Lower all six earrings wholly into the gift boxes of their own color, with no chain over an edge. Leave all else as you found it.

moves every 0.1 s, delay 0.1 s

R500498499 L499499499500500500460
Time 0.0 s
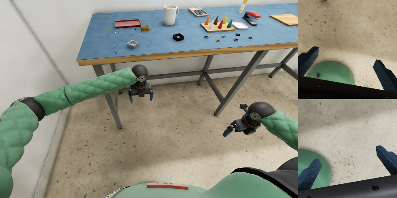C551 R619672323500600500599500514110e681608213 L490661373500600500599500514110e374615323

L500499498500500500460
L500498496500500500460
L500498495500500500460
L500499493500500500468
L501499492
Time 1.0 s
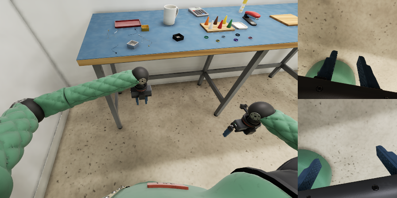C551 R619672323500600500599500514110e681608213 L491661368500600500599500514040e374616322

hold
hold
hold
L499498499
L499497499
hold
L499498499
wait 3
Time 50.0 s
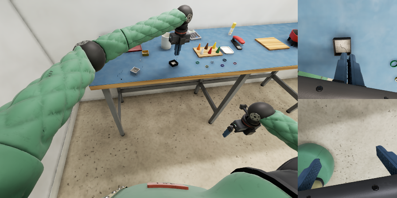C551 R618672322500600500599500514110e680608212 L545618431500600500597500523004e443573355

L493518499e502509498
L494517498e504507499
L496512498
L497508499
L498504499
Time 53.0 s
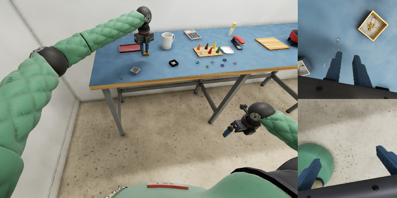C551 R619672322500600500599500514110e680608212 L490622442500600500586499551022e402576349

L487512501500497500500
L497507499
L499502499
hold
hold
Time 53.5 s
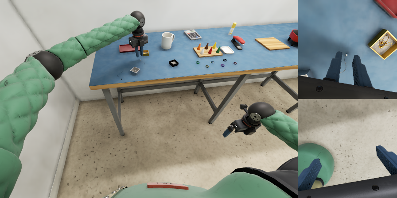C551 R619672322500600500599500514110e680608212 L486627443500600500584499554022e400578348

L500502498
L500506498
L501512497
L501515497
L500513498
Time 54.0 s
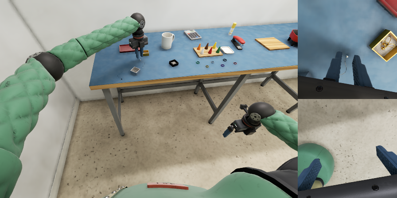C551 R619672322500600500599500514110e680608212 L486630443500600500584500554022e401580348

L499507499
L499503498
hold
hold
L499498499500499500478
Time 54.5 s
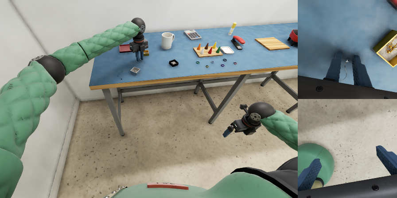C551 R619672322500600500599500514110e680608212 L486635442500600500584499554022e401582347

hold
L500499499500500500500
hold
hold
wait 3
L499490499
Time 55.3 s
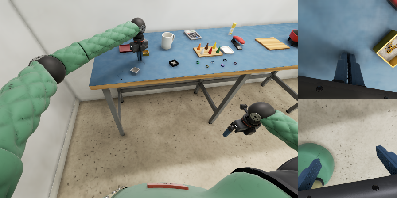C551 R619672322500600500599500514110e680608212 L486635442500600500584500555004e401582348

L499481499
L499470499e504485504
L499465498e504481505
L499464499
L499469499
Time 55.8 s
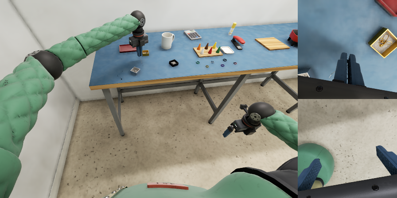C551 R619672322500600500599500514110e680608212 L486623442500600500584500555004e400575349

L499474499
L499480499
L499484499
L500486499
L499488498
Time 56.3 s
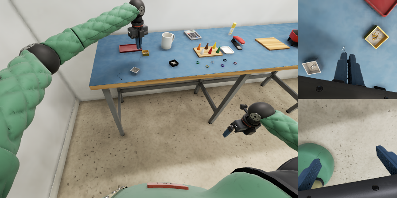C551 R619672322500600500599500514110e680608212 L486612442500600500584500555004e400571349

L499488498
L498485494
L498482488
L496482478e489494497
L495484469
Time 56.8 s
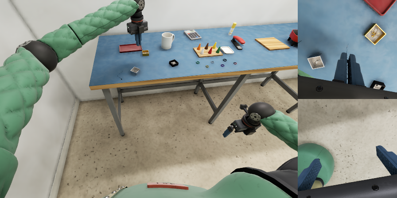C551 R619672322500600500599500514110e680608212 L486605439500600501584500555004e396568348

L493489459
L493495453
L493499456
L494500463
L496500473
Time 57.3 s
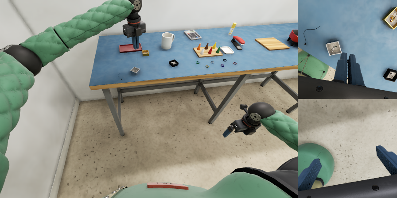C551 R619672322500600500599500514110e681608212 L483601420500600501584499555004e385571344

L498499484e496501498
L498499492
hold
hold
hold
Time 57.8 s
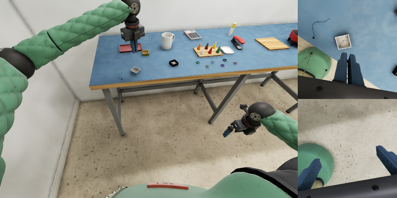C551 R619672322500600500599500514110e681608212 L482602413500600500584500555004e380571341

hold
hold
hold
hold
hold
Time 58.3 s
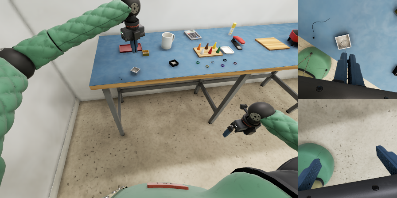C551 R619672322500600500599500514110e681608212 L482602413500600500584500555004e380571341

hold
hold
hold
hold
hold
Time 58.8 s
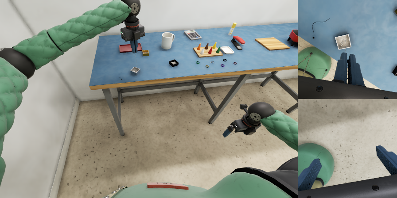C551 R619672322500600500599500514110e681608212 L482602413500600500584500555004e380571341

hold
hold
L499499498
L499505498
L499512498
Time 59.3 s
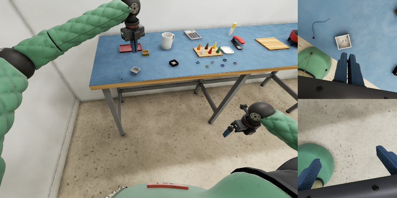C551 R619672322500600500599500514110e681608212 L482602413500600500584500555004e380571341

L499515499
L498513499
L493508497
L488504495
L484502495
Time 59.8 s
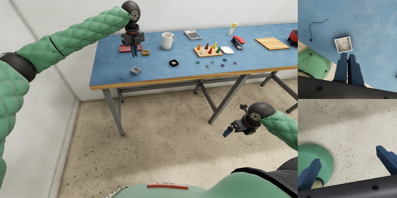C551 R619672322500600500599500514110e680608212 L481608412500600500584500555004e379575340

L484503495
L488505496
L493507497
L497510499
L499512499
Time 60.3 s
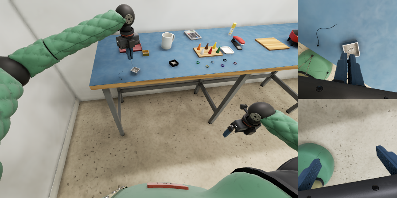C551 R619672322500600500599500514110e681608212 L475611411500600500584500555004e374577337

L501515499
L503517500e505507501
L507519500
L509519499
L508518498
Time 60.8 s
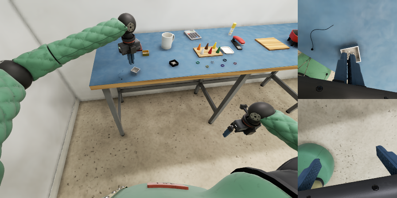C551 R619672322500600500599500514110e681608212 L476620411500600500584500555004e375581337

L506516499
L504512499
L503510499
L501505499
hold
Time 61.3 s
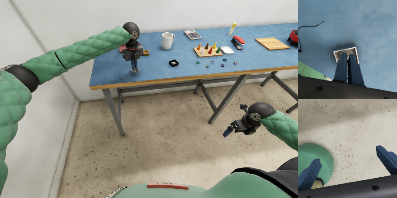C551 R619672322500600500599500514110e681608212 L480629411500600500584500555004e377586337

hold
hold
hold
hold
L499498499500500500510
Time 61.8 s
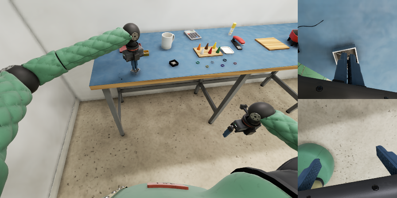C551 R619672322500600500599500514110e681608212 L480629411500600500584500555004e377586337

L499498499500500500508
hold
hold
L500497498
L499491498
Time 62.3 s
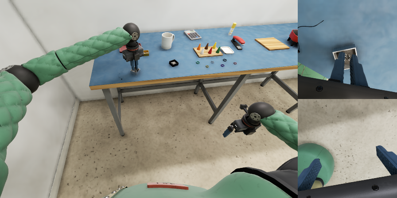C551 R619672322500600500599500514110e681608212 L480629411500600500584500555012e377586337

L495485495500500500510
L487479487
L478479477e477492489
L468486467e467495481
L464497463e464500476
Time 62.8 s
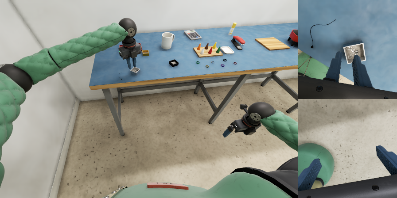C551 R619672322500600500599500514110e680608212 L475622406500600500584500555022e371583334

L466506465e466506474
L475512474
L486514486
L495511495
L499505498
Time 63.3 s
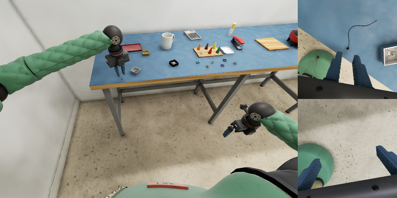C551 R619672322500600500599500514110e681608213 L461625392500600500584500555022e356585323

R500498499
L499499498
hold
L499499499
R499499499
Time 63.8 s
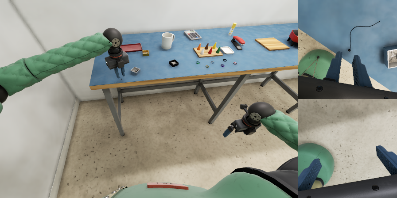C551 R619672322500600500599500514110e681608212 L461627392500600500584500555022e356586323

L500499500
hold
hold
hold
L499502500
L500506500
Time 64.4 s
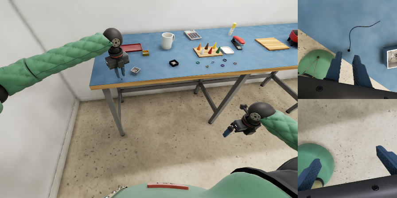C551 R619672322500600500599500514110e681608212 L461627392500600500584500555022e356586323

L501511500
L501514500
L500512499
L499507499
L499503499
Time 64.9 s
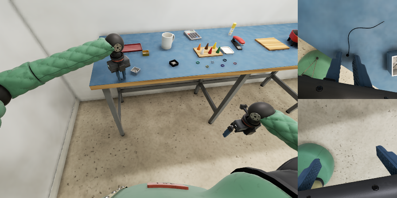C551 R619672322500600500599500514110e681608212 L462634392500600500584500555022e357589322

hold
hold
L499499499500500500478
hold
hold
hold
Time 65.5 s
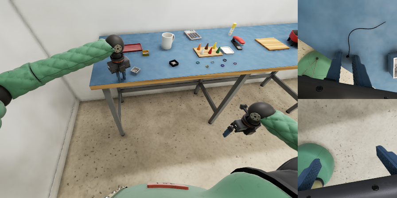C551 R619672322500600500599500514110e681608213 L462635392500600500584500555010e357589322

hold
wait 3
L500491499
L500482499
L499472499
L499466499e501484506
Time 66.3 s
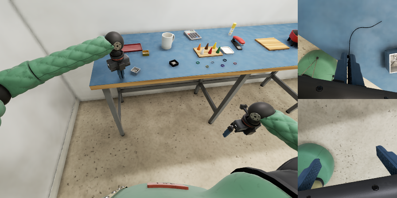C551 R619672322500600500599500514110e681608212 L462630392500600500584500555004e357588322

L499465499e502483507
L499468498e502486506
L500476498e503492505
L499481499e502492504
L499484499
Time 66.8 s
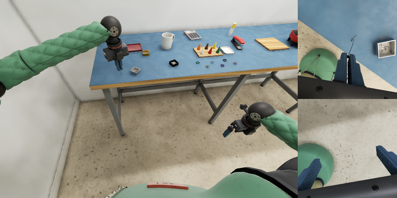C551 R619672322500600500599500514110e681608213 L462614392500600500584500555004e357579325

L499487499
L500488499
L500488499
L502485500
L507483502e505482508
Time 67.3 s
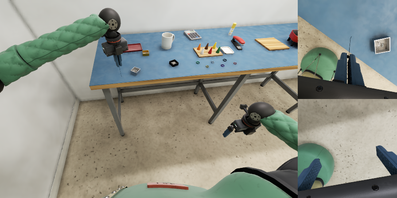C551 R619672322500600500599500514110e681608212 L462608392500600500584500555004e357577326

L514482506e511472514
R500498499 L521483509e519478518
L531489513
L537495516
L542498519
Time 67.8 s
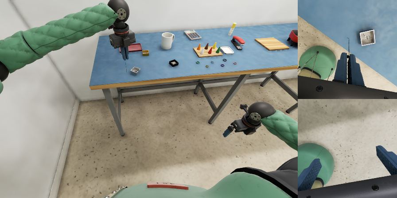C551 R619672322500600500599500514110e681608213 L476601398500600499584501555004e368568336

L543498519501500499500
L545498519
L545498520e548496523
L546498520
L546498520
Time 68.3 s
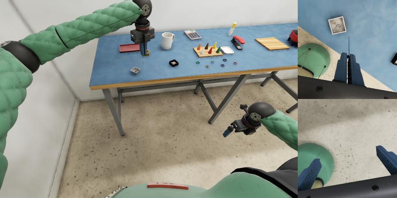C551 R619672322500600500599500514110e680608212 L497602408500600500584500555004e386567345

L545499519
L545499520
L545499520e554494514
L544499519e554492512
L541497518
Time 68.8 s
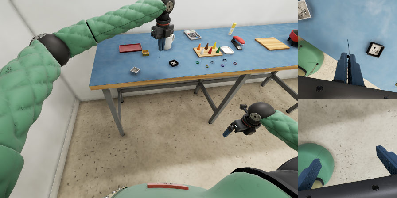C551 R619672322500600500599500514110e680608212 L523602420500600499584500555004e416563354

L539497517
L533498514
L526499511
L516499507
L509498504
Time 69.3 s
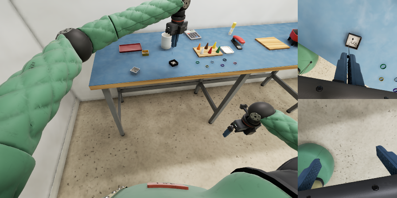C551 R618672322500600500599500514110e680608212 L540601427500600500584500555004e435562356

L503498501
hold
hold
hold
hold
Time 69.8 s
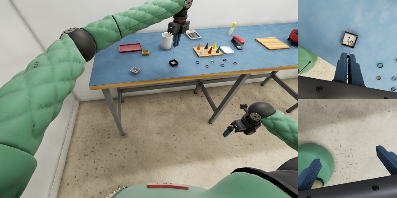C551 R618672322500600500599500514110e680608212 L541601428501600500584499555004e437561356

hold
L499498498
hold
hold
hold
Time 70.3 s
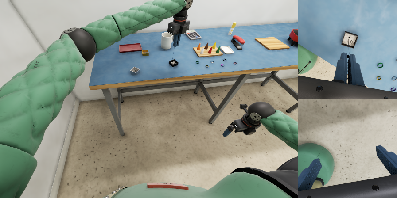C551 R618672322500600500599500514110e680608212 L541601428501600500584499555004e436561356

hold
hold
L499499498
L498506498
L498513499
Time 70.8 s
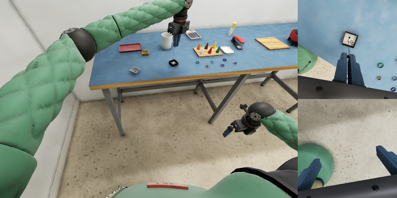C551 R618672322500600500599500514110e680608212 L541602428501600500584499555004e436562356

L498515499e508508500
L500512499e509505500
L505507497
L511504495
L514502494
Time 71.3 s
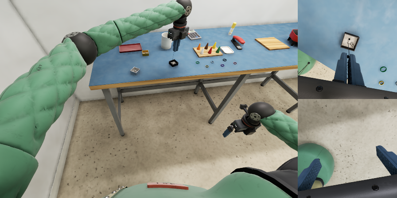C551 R618672322500600500599500514110e680608212 L543609427501600500584499555004e438565356

L514503494
L509504496
L506506497
L502509498
L499512498
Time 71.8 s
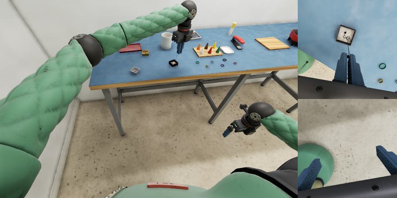C551 R618672322500600500599500514110e680608212 L548612426500600500584500555004e441567356

L497515499
L495517500
L492518502e504508499
L490519503
L490518503
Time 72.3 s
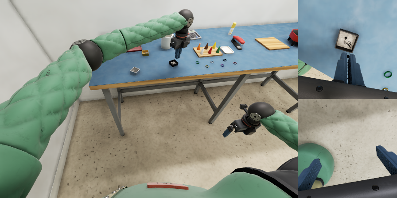C551 R618672322500600500599500514110e680608212 L545623427500600500584500555004e440572355

L492516502
L494512502
L496509501
hold
L499500499
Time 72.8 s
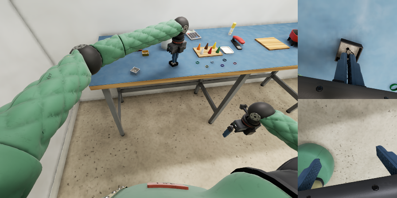C551 R618672322500600500599500514110e680608212 L543630428501600500584500555004e439576354

hold
hold
hold
L499499498500500500510
L499499498500500500508
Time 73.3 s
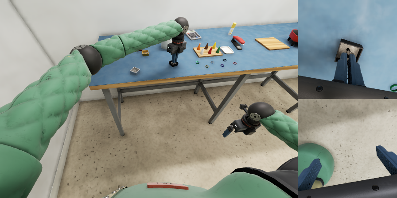C551 R618672322500600500599500514110e680608212 L543630428501600500584499555004e439576355

L499498499
hold
L499495499
L499490499
L499479499500500500538
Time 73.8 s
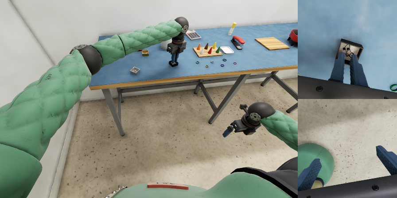C551 R618672322500600500599500514110e680608212 L543629428500600500584500555012e438576354

L499466498e507482503
L499457498
L499454498
L500460498
L500472499
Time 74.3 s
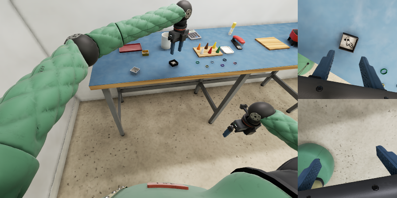C551 R618672322500600500599500514110e680608212 L542610428500600500584500555050e438566356

L499483499
hold
L499497499
hold
hold
hold
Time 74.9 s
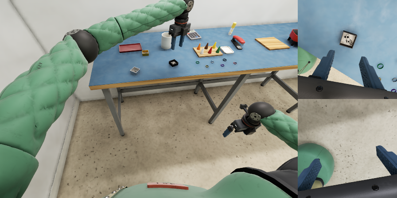C551 R618672322500600500599500514110e680608212 L543604428500600500584500555050e438563356

hold
hold
hold
hold
hold
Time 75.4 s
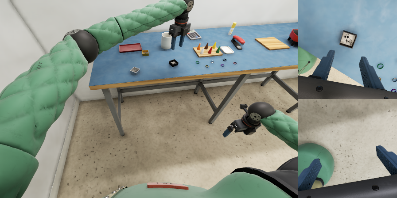C551 R618672322500600500599500514110e680608212 L543604428500600500584500555050e438563356

hold
hold
hold
hold
hold
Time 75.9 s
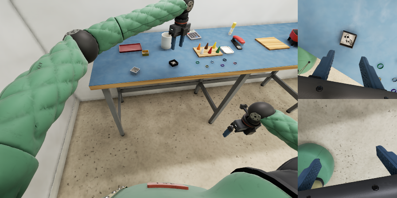C551 R618672322500600500599500514110e680608212 L543604428500600500584500555050e438563356

done
